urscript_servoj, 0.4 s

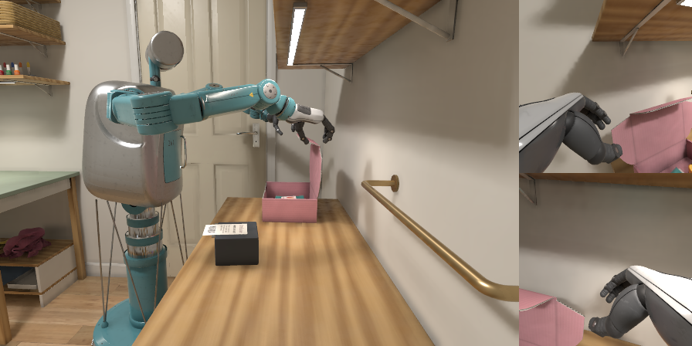R joints 92 56 -73 92 73 -41 57, 662 -239 304, 26 56 -79, 97 -15 21, 40, tips 15 19 124, 21 74 125, 4 74 125. L joints 143 63 -146 108 -5 1 147, 588 243 304, 27 -64 -72, -93 2 -37, 40, tips 15 -19 124, 21 -74 126, 4 -74 125. Torso joints 261. Base. Camera 551 -1184 378, -6 98 -19, 100 6 0
servoj([1.5985, 0.9841, -1.2825, 1.6016, 1.2736, -0.7214, 0.9991]) # right
rq_move(149) # right
set_thumb([0.015, 0.019, 0.124]) # right
set_index([0.021, 0.074, 0.125]) # right
set_middle([0.004, 0.074, 0.125]) # right
servoj([2.4927, 1.1033, -2.5473, 1.8833, -0.0931, 0.0145, 2.5656]) # left
rq_move(150) # left
set_thumb([0.015, -0.019, 0.124]) # left
set_index([0.021, -0.074, 0.126]) # left
set_middle([0.004, -0.074, 0.125]) # left
set_torso([0.261])
set_base([0.000, 0.000, 0.0000])

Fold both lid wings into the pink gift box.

servoj([1.4392, 0.9661, -1.0599, 1.5477, 1.5021, -0.8368, 0.7250]) # right
set_thumb([0.015, 0.020, 0.124]) # right
set_middle([0.004, 0.073, 0.125]) # right
servoj([2.4899, 1.1042, -2.5455, 1.8838, -0.0938, 0.0138, 2.5648]) # left
rq_move(148) # left
set_thumb([0.015, -0.019, 0.125]) # left
set_base([0.000, 0.000, 0.0001])
